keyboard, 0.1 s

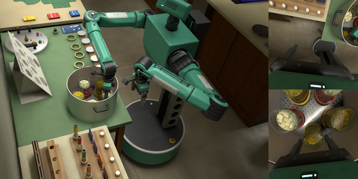R -17 1260 1182, 0 100 0, 7 0 100, 81. L 144 1046 978, 0 100 0, -37 0 93, 110. Base. Camera 1392, 9 71 70, 99 -12 0

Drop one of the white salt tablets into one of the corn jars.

R> r19
